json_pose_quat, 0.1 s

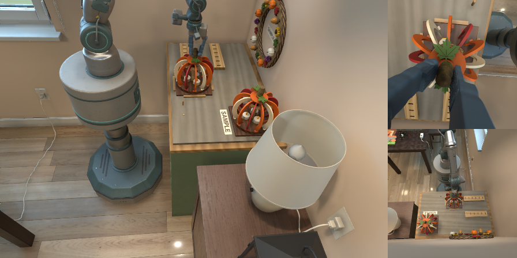R 444 81 1033, 0 0 -100, -98 20 0, 26. Base. Camera 321 -987 1755, 10 63 -77, 99 -8 6
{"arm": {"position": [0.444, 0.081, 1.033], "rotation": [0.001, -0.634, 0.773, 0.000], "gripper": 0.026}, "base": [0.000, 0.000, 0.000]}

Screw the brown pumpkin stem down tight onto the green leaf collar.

{"arm": {"position": [0.448, 0.086, 1.033], "rotation": [0.006, -0.433, 0.902, -0.001], "gripper": 0.000}}
